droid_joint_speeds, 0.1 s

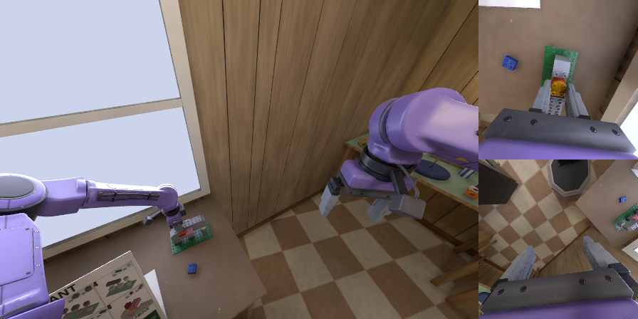R joints 153 54 60 118 -10 -118 96, 373 -201 489, 0 0 -100, 0 100 0, 94. L joints 119 50 27 103 -63 -56 -2, 474 325 126, 1 0 -100, 83 56 1, 30. Torso joints 824. Base. Camera 136 11 793, 78 10 -61, 13 -99 0

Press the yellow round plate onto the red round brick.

[-0.02, -0.02, 0.00, -0.02, -0.01, 0.01, -0.01, 0.00, -0.08, -0.03, 0.02, -0.06, -0.01, 0.05, -0.03, 0.79, 0.000, 0.000, 0.000, 0.00]
